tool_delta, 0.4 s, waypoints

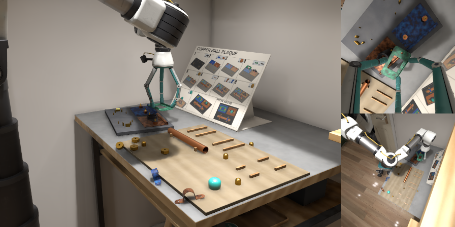R -33 335 1214, -2 100 -2, 81 2 59, 68, tips 0 -42 199, 34 20 199, -34 20 199. Base. Camera 406, 0 29 96, 100 1 0

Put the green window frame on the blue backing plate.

R614495507497500532485t500513498i491489497m509490498 B500500500
